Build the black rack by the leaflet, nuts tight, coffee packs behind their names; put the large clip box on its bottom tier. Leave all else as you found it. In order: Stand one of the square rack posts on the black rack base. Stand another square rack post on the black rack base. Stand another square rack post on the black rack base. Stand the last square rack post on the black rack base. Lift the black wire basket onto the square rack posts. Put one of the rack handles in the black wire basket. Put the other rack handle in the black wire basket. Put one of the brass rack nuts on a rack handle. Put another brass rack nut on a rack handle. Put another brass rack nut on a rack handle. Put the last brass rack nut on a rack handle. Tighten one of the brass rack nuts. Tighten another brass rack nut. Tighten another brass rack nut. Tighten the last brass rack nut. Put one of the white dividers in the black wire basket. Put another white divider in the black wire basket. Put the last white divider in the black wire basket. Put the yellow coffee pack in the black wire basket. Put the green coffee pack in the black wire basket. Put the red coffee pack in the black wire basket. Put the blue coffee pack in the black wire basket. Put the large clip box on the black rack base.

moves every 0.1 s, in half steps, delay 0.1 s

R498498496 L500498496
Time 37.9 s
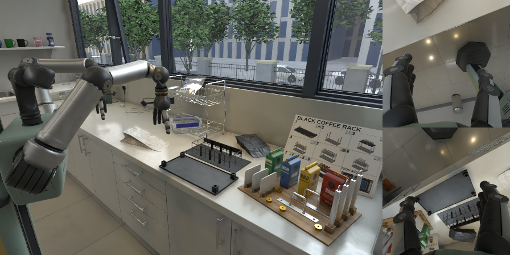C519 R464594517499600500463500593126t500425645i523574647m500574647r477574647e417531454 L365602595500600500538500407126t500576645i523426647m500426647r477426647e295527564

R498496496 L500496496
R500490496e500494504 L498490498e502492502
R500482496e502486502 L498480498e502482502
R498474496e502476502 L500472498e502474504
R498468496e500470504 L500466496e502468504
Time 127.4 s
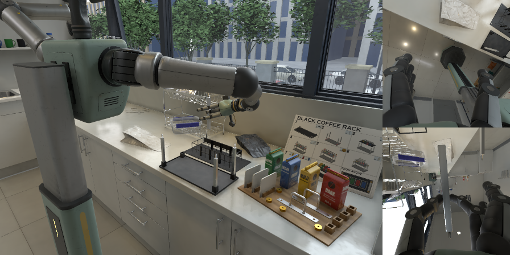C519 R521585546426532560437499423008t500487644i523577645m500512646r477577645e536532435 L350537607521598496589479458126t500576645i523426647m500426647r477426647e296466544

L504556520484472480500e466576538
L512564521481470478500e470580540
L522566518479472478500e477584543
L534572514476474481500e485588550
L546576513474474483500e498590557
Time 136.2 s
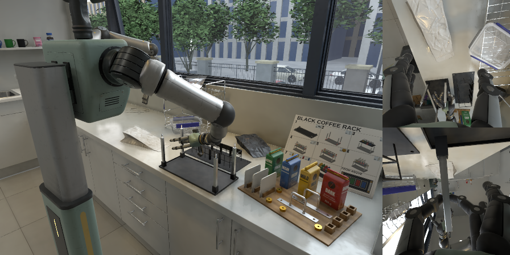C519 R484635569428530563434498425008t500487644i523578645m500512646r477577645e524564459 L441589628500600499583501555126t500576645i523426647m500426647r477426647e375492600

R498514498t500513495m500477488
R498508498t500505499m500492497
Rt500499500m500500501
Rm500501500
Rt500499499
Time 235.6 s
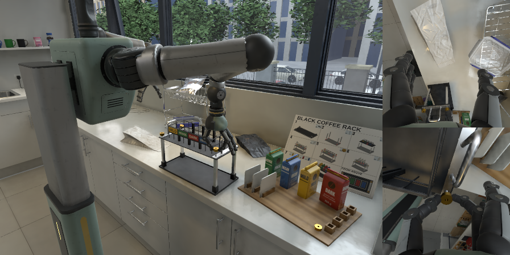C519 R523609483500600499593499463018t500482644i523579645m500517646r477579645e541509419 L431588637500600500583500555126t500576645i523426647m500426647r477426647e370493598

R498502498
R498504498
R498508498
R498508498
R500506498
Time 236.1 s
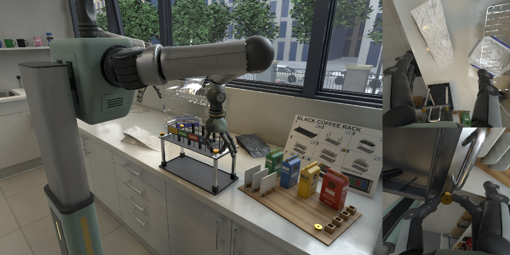C519 R523611483501600499593499463018t500482644i523579645m500517646r477579645e541510419 L431588636500600500583500555126t500576645i523426647m500426647r477426647e370493598

hold
hold
hold
Li500498499r500498499
Li500491496r500491496
Li500483491r500483491
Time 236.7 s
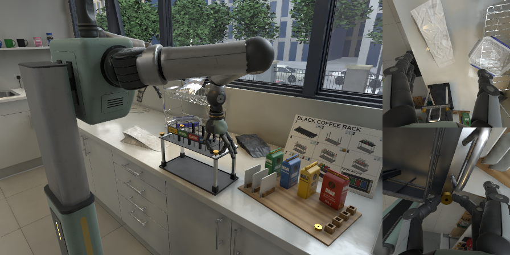C519 R523612483501600499593499463018t500482644i523579645m500517646r477579645e541511419 L431588636500600500583500555126t500576645i523426646m500426647r477426646e370493598

Li500481489r500481489
Li500480487r500480487
Rt500512496i500499500m500480492r500499500 Li500485490r500485490
hold
hold
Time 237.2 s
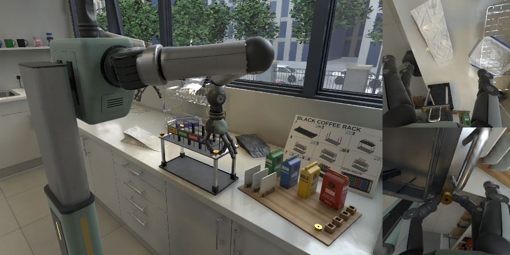C519 R523612483501600499593499463018t500482644i523579645m500517646r477579645e541511419 L431588636500600500583500555126t500576645i523403634m500426647r477403634e370493598

Li500499499r500499499
L505500489500504502500t500496500m500504500
L517504474500510504500t500493500m500507500
L530508460499514506500t500490500m500510500
L537510456499516506500t500489500m500510500
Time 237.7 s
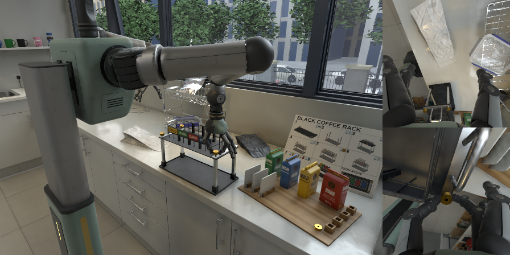C519 R523612483501600499593499463018t500482645i523578645m500517646r477578645e541511419 L433588634498600500585501552125t500572645i523399631m500430647r477399631e372493598

L537508454501516506500t500490500m500511500
L535508454501516506500t500492500m500511500e548492495
L533510454499516506500t500494500m500511500
L535510454499516506500t500495500m500511500
L537510454499516506500t500494499m500511500
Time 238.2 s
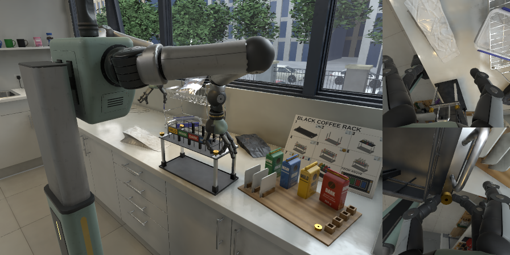C519 R523612483501600499593499463018t500482645i523578645m500517646r477578645e541510419 L443591622492600500592507539095t500559646i523399631m500446647r477399631e383491597

L535510454499516506500t500493499m500511500
L535510452499518506500t500492499m500511500
L535508454499518506500t500491500m500512500
L535510454499518506500t500491500m500512500
L535510454499516508500t500491500m500512500
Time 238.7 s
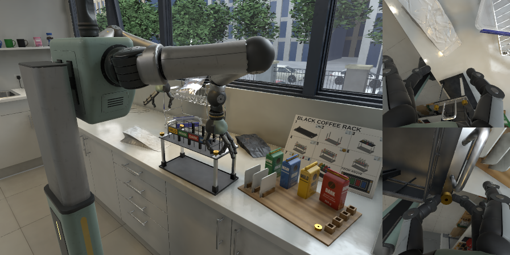C519 R523612483501600499593499463018t500482645i523578645m500517646r477578645e541510419 L453595610486599501596513523071t500550645i523399631m500462647r477399631e396492595

L535510456501516506500t500491500m500511500
L537510456501516506500t500491500m500506500
L535510454499516506500t500490500m500504500e561504471
L535510454499518506500t500489500
L535510454499518506500t500488500
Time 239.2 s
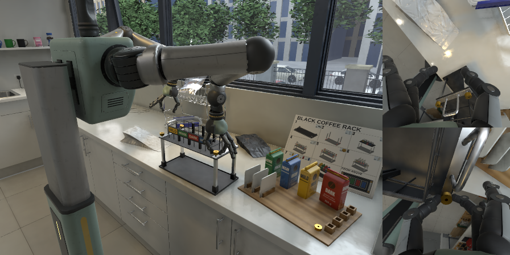C519 R523612483501600499593499463018t500482645i523578645m500517646r477578645e541510419 L464598597479598503598520508046t500538645i523399631m500475647r477399631e412493589

L535510454499516506500t500497499i500499499m500506498r500499499
L533510456501516506500t500489497i500501501m500519493r500501501
L533510456501516506500t500498500i500498498m500499500r500498498
L533510456499516506500t500497500i500498498m500499501r500498498
L533510454499518506500t500499501m500489503
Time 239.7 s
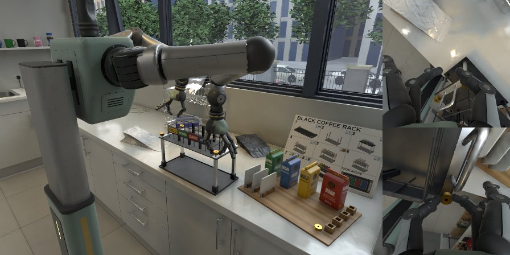C519 R523612483501600499593499463018t500482645i523578645m500517646r477578645e541510419 L474601585474596506596526492022t500527644i523400631m500487643r477400631e426495580

L533510454499518506500i500497498r500497498
L535510456499516506500
L532510458499514506500i500498498r500498498
R496498500 L526510463500514504500
L517506474500510502500
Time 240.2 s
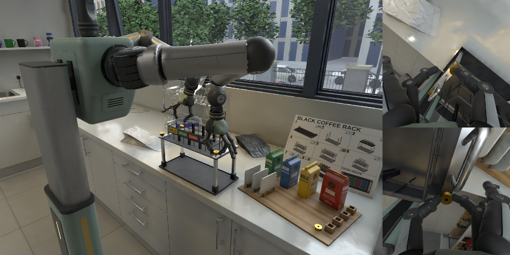C519 R523612483501600499593499463018t500482645i523578645m500517646r477578645e541510420 L484604572469595509592532477032t500526645i523398629m500476646r477398629e440500567

hold
hold
hold
hold
hold
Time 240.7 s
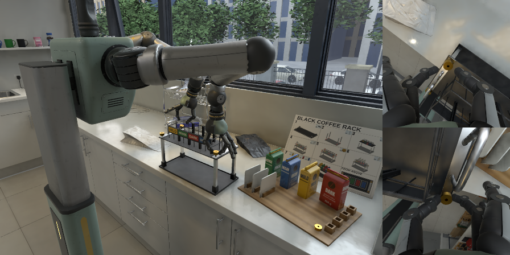C519 R523612483501600499593499463018t500482645i523578645m500517646r477578645e541510420 L487605569468594511590533472032t500526645i523397629m500476646r477397629e443501563

hold
L494500501
hold
hold
hold
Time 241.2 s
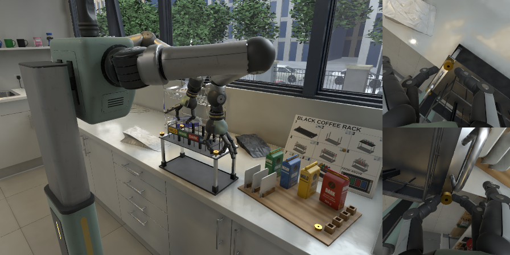C519 R523612483500600499593499463018t500482645i523578645m500517646r477578645e541510420 L486605569468594511590533472032t500526645i523397629m500476646r477397629e443501563

L496498500
L496500500
L496508496
L493518493500500498500
L491526493
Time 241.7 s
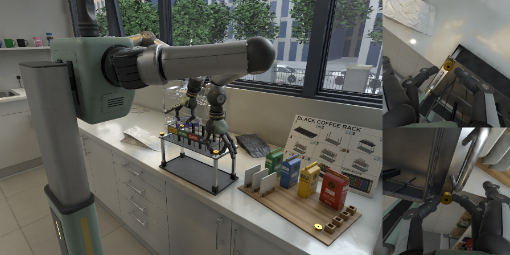C519 R523612483500600499593499463018t500482645i523578645m500517646r477578645e541510420 L486606569468594511590533473032t500526645i523397629m500476646r477397629e443501563

L490526499
L490522501
L490516501
L492508501
L494502501
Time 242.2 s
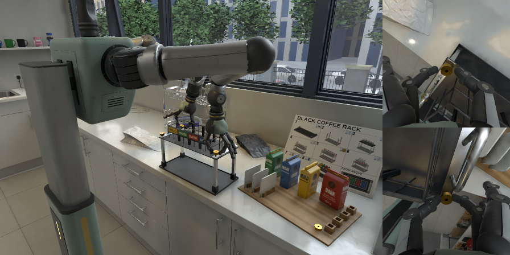C519 R523612483500600499593499463018t500482645i523578645m500517646r477578645e541510420 L485613568469594511590533473032t500526645i523397629m500476646r477397629e443505565

hold
Lt500497500m500503500
Lt500496500m500504500
Lt500496500
Lt500496500m500504500
Lt500496500m500504500
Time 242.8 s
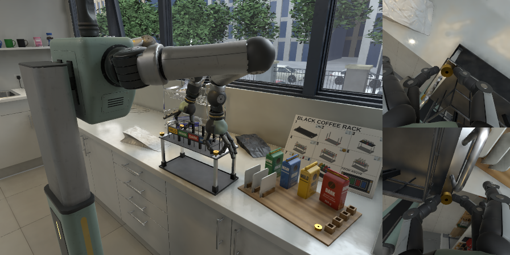C519 R523612483500600499593499463018t500482645i523578645m500517646r477578645e541510420 L485613569469595511590533473026t500523645i523397629m500479646r477397629e443505565

Lt500496500m500501500
Lt500500501
Lt500496499i500502502m500508498r500502502
Lt500491497i500506505m500516495r500506505
Lt500488495m500520492
L498494500t500488495i500506505m500518493r500506505
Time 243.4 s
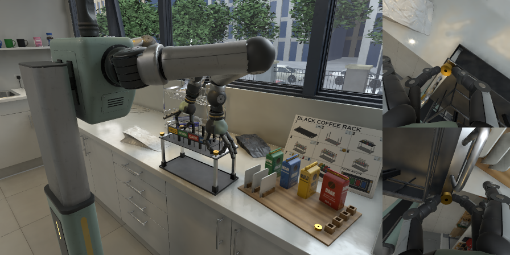C519 R523612483500600499593499463018t500482645i523578645m500517646r477578645e541510420 L485613569469595511590533473021t500520645i523398629m500481646r477398629e443505565

L498486498t500487495i500506505m500519493r500506505
L496482498498500496500i500506505m500518493r500506505
L494486501497500490500i500507505r500507505
L492486503494500485500t500488496m500516493
L490488501494502479500t500492498m500508497
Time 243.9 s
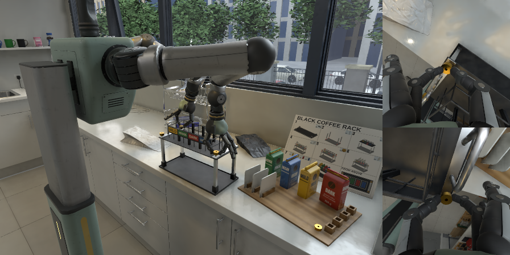C519 R523612483500600499593499463018t500481645i523578645m500517646r477578645e541510420 L485611569472596510591529472005t500514643i523408638m500492643r477408638e440503568

L490494501491502477500t500506503i500491493m500488505r500491493
L492496501491500477500
L494496501494500485500i500490492m500490504r500490492
Li500492494r500492494
hold
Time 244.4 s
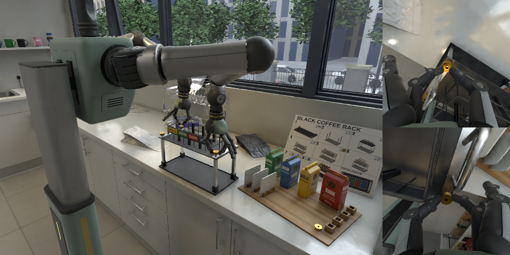C519 R523612483501600499593499463018t500482645i523578645m500517646r477578645e541510420 L484609569490599504595510470011t500515644i523402633m500487646r477402633e427500580

hold
R496502500500500498500
R496506500498500498500t500509497m500486494
R496504500498500498500t500502500m500496499
Rt500499500m500501500 Li500498498r500498498
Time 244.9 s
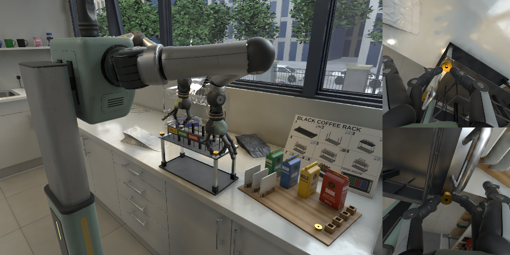C519 R523613483501600499593498463018t500481645i523578645m500517646r477578645e541511421 L484609569491599503595510470013t500516645i523399631m500485646r477399631e427499581

hold
Rt500499500
Rt500499500m500500499
Rt500496500m500503500
Rt500495500m500505500
Rm500504500
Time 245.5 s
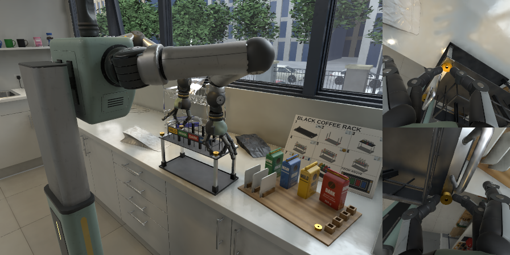C519 R523613483502600498593498463023t500479645i523578645m500519646r477578645e541511421 L484609569490599503595510470013t500516645i523399631m500485646r477399631e427500581

Ri500511494m500502500r500511494
R496492500i500514492r500514492
R496474500i500514492r500514492
R498454498500502500500i500513491m500501501r500513491
R502442496500512500500i500511492r500510492e494468487
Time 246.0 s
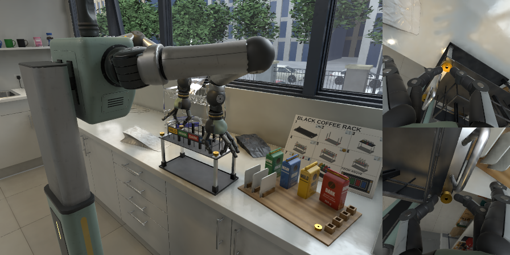C519 R523611483502600498593498463031t500475645i523590639m500523646r477590639e541510420 L484609569490599503595510470013t500516645i523399631m500485646r477399631e427500581

R511444491502524500500i500509493r500509493e490460483
R535480472500532500500e492486463
R557520455500536500500e492518449
R568540446500536500500i500502499r500501499e490528451
R570542446500536500500e490534449
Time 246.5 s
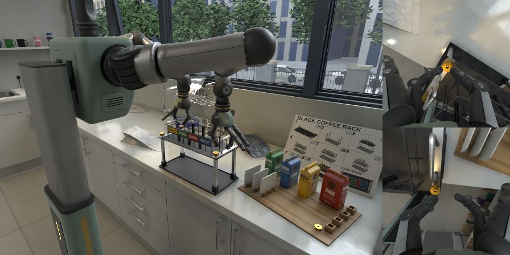C519 R529602479501600499584498446032t500475645i523601630m500524647r477602630e539506411 L484609569491600503595510470013t500516645i523399631m500485646r477399631e427499581

R570542446500536500500
R568542446500536498500
R569542448502536498500i500501499r500501500
R567540448502536498500i500502498
R568540446500536498500
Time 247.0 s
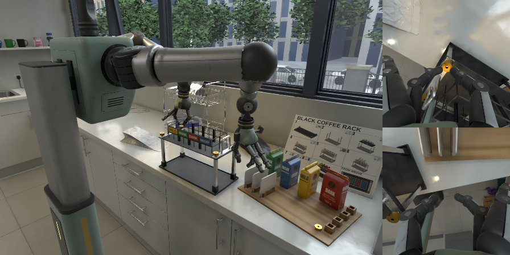C519 R551616463500600499558499419032t500475645i523601631m500524647r477602629e536514398 L484609569491599503595510470013t500516645i523399631m500485646r477399631e427499581

R569540448500536498500
R570542446502536498500
R569540448502536500500
R569540448500536500500
R569540448500536498500
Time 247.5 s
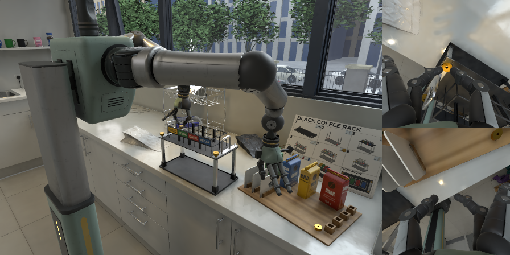C519 R571628449500600500527500404032t500475645i523601631m500524647r477603629e535519396 L484609569491599503595510470013t500516645i523399631m500485646r477399631e427499581

R568540446500536498500
R568540446502536498500
R569540448502536498500
R569540448500536498500
R567538450500536498500
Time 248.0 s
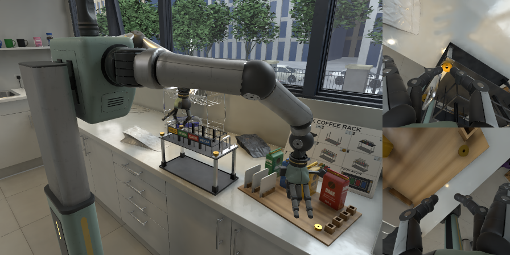C519 R591640434499600501492501400032t500475645i523601631m500524647r477603629e537525403 L484609569491599503595510470013t500516645i523399631m500485646r477399631e427499581

R563536453500534498500
R546526465500524498500
R530516477500516498500
R515506486
hold
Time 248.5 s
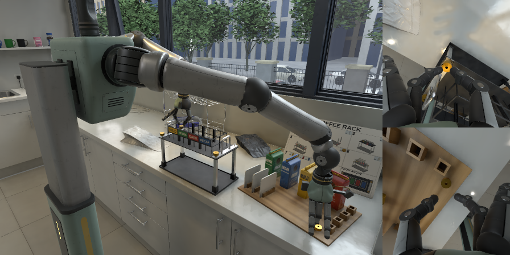C519 R606649423499600501466501406032t500475645i523601631m500524647r477603629e539538419 L484609569490599503595510470013t500516645i523399631m500485646r477399631e427499581

hold
hold
hold
hold
R492496501
R490494501
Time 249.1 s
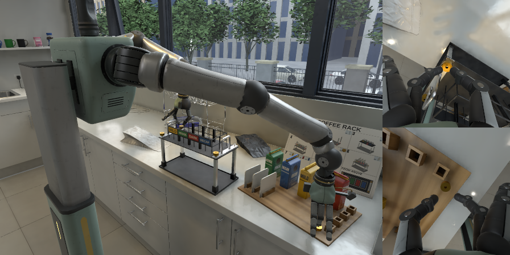C519 R607650423500600501466501406032t500475645i523601631m500524647r477603629e539539420 L484609569491599503595510470013t500516645i523399631m500485646r477399631e427499581

hold
hold
hold
R504508498
R509520495
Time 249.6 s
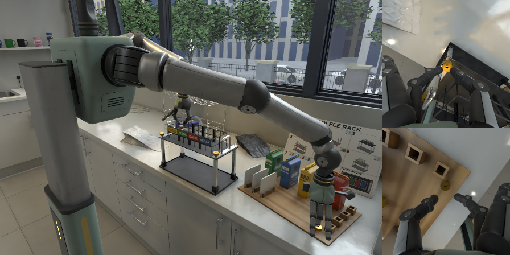C519 R606649423500600501466501406032t500475645i523601631m500524647r477603629e539538419 L484609569491599503595510470013t500516645i523399631m500485646r477399631e427499581

R508528497500500498500
R504528498
R498524498
R496516500
R494506501
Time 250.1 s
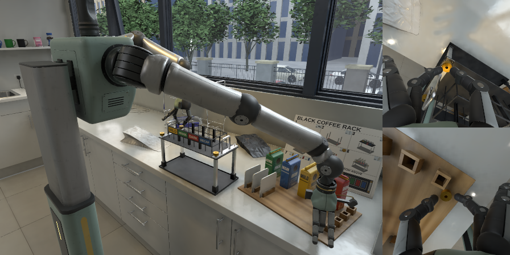C519 R609657422500600501465501406032t500475645i523601631m500524647r477603629e536551429 L484609569490599503595510470013t500516645i523399631m500485646r477399631e427499581

hold
R494498501
Rt500502500i500502498m500498500
Rt500506500m500494500
hold
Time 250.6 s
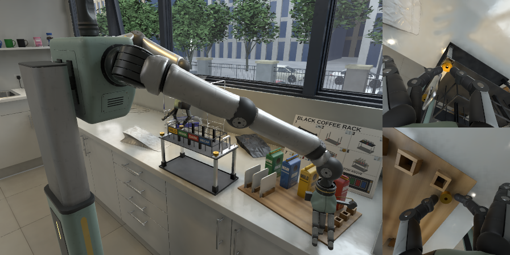C519 R609658422500600501465501406031t500475645i523601631m500524647r477603629e535554430 L484609569491599503595510470013t500516645i523399631m500485646r477399631e427499581

Rt500506500
Rt500505500m500494500
Rt500505499i500502498m500493498r500499501
Rt500509497i500499501m500486495r500495504
Rt500512494i500495504m500480491r500494505
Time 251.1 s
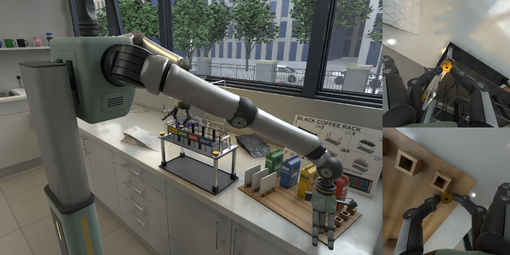C519 R609658422500600501465501406021t500481645i523600631m500519647r477603629e535554430 L484609569491599503595510470013t500516645i523399631m500485646r477399631e427499581

R492494499t500512495i500493505m500481492r500494505
R492484499t500513495i500493506m500480492r500494505
R494470499i500493505r500494505
R494466499i500493504r500493505e509478495
R492468499i500493504r500494504
